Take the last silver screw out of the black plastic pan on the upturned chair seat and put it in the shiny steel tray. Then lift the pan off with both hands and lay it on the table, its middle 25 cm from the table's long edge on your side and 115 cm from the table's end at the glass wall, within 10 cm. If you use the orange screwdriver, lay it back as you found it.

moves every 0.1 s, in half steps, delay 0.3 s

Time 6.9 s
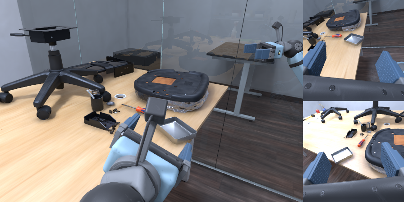C525 R606547477400507496496498600094e704618437 L505557332531507595587538469094e525634239

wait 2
R493494498501498504500
R486486493502494510500e492500508
R477476489502490516500e487498513
R470466485501486520500e479496517
R463456484502486526500e474496521
R459450483502484533500e469496524
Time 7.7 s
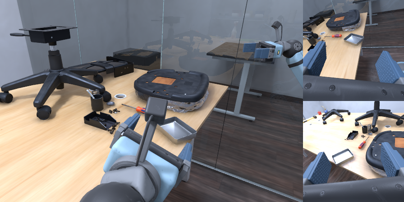C525 R603545476400502493493497600094e702618439 L505557332531507595587538469094e524634239

R455444484499484537500e464494529
R454436487495486540500e460490532
R453430491494488543500e457486535
R452430497488492542500e453484536
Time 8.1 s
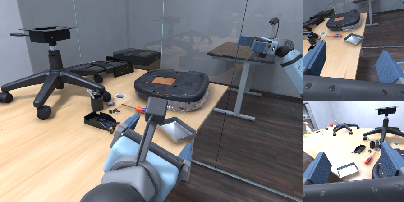C525 R595534472404481481482493598094e696616445 L505557332531507595587538469094e525634239

R448432506483498539500e452480538
R442438516477502534500e452474540
R434448526474508527500e452468540
R426460536469514518500e452464540
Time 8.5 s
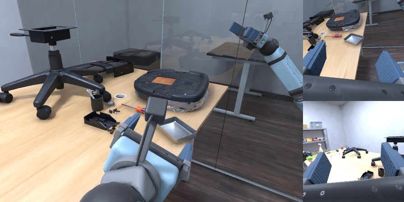C525 R584519471416451477477493597094e686612453 L505557332531507595587538469094e525634239

R420476542466518506500e456458537
R412494546466520494500e459454537
R406514547467524483500e463450536
R404536546470526470500e467446535
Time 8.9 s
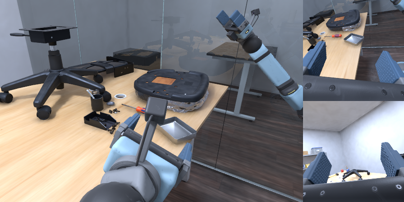C525 R569509478425434495484510598094e675604462 L505557332531507595587538469094e525634239

R405556541473526457500e473444533
R414572535477524448500e476442530
R425586530482522441500e482440527
R440598525485518436500e485440524
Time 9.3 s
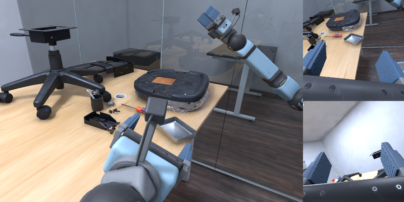C525 R548513488417449523505534594094e667593469 L505557332531507595587538469094e525634239

R458604521487514431500e491444521
R475606514491508430500
R492600508492504432500
R505594503493500436500
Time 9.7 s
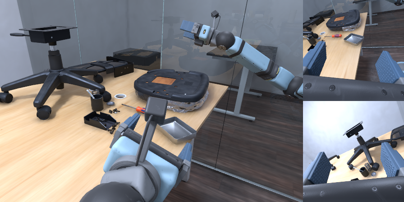C525 R533533494409493541536536586094e663581475 L505557332531507595587538469094e525634239

R515586501494498440500e498460511
R523574501493496446500e502460510
R529562499495494452500e499466506
R528552497494492458500e499474504
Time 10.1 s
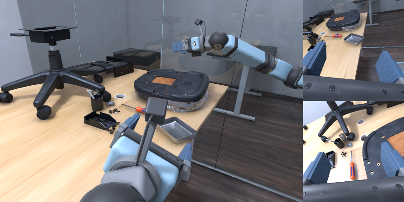C525 R531555496418539542552518584094e663571477 L505557332531507595587538469094e525634239

R526540496494494466500e501478504
R520530497496494474500e499486502
R514520497496496483500e500488502
R510510498498498490500
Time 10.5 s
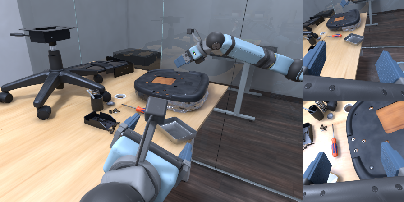C525 R537568495435567536552504585094e663565479 L505557332531507595587538469094e525634239

hold
R500500500
hold
hold
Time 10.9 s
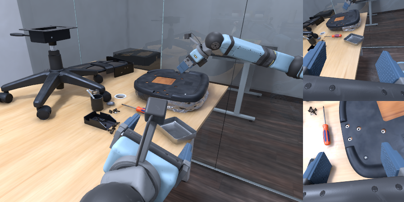C525 R540571495442574534550500587094e664563479 L505557332531507595587538469094e525634239

R498516500500500500492
R495532503500500500484
R493550506
R491560504500500500492
R489566505
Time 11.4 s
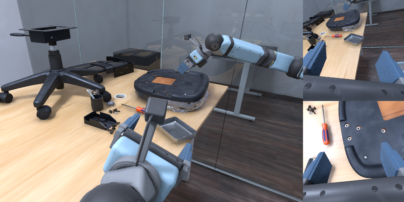C525 R540575495442574533550500587078e664564479 L505557332531507595587538469094e525634239

R489564507
R491552506
R495538503
R498518500
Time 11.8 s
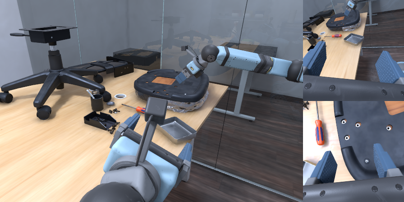C525 R537589497442574533550500587070e663569478 L505557332531507595587538469094e525634239

R500506500
hold
hold
R486498493
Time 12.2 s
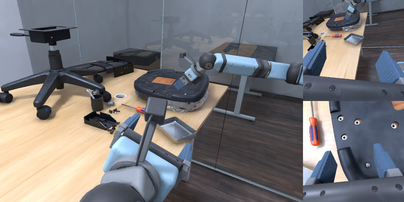C525 R537594497442574533550500587070e663570478 L505557332531507595587538469094e525634239

R470498485500500502500
R448500471501500506500
R429500464504500507500
R417498456506500507500
R413500453504500507500
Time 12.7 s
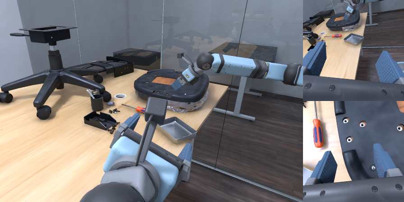C525 R530594494441573534550501587070e657572477 L505557332531507595587538469094e525634239

R417506454503500505500
R422516457503500505500
R434532465
R448546471501500504500
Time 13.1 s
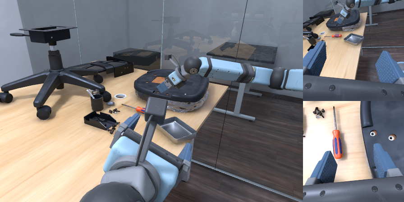C525 R512594484437569536550500587070e639577475 L505557332531507595587538469094e525634239

R467546481
R481536490
R493516496
hold
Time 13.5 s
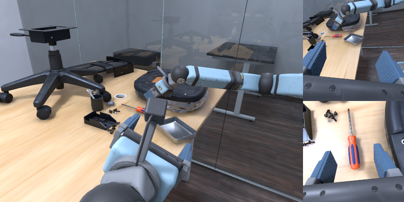C525 R500603478436567537550500587070e629583471 L505557332531507595587538469094e525634239

R500500500
hold
R500502500500500500492
R498510500
R497524503500500500484
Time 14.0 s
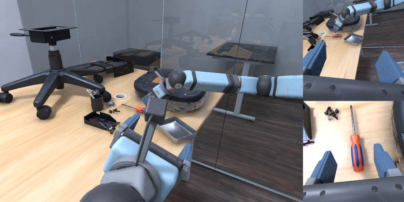C525 R499605477435567537550501587070e628584470 L505557332531507595587538469094e525634239

R495540503
R493552504
R493552504
R493546504500502500500
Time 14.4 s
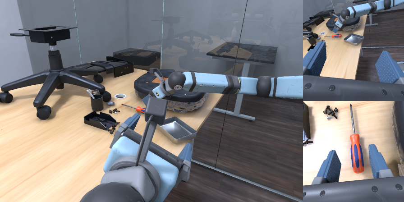C525 R498609478435567537550501587054e627586469 L505557332531507595587538469094e525634239

R496536501
R500526500500500500497
R500516500500500500497
R500510500
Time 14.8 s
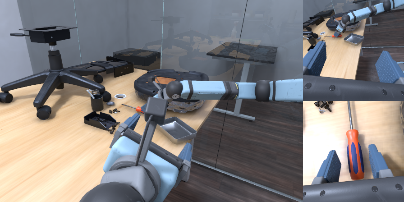C525 R496619478436567537550500586054e626589467 L505557332531507595587538469094e525634239

hold
R500504502
hold
hold
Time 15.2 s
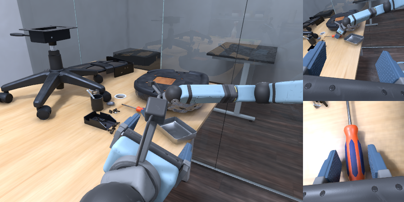C525 R496622478436567537550500586051e626590467 L505557332531507595587538469094e525634239

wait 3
R500502500500500500460
R500502500500500500460
R500502502500500500460
R500502500500500500461
hold
hold
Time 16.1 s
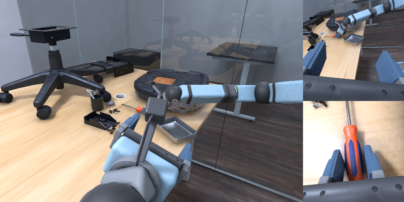C525 R497622479436567537550500586030e626590467 L505557332531507595587538469094e525634239

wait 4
R500498498 L500496500
R500484498e498480500 L500482500e500482500
R498464500e498462500 L500466500e500464500
R500452500e500454500 L502454500e500456500
R500456500e500458500 L500458500e500458500
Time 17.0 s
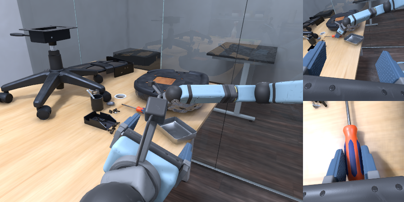C525 R497622478436567537551500586030e626589467 L505557332531507595587538469094e524633239

R500466502e500462500 L498468500e506464499
R500482500 L500484500e506480499
hold
hold
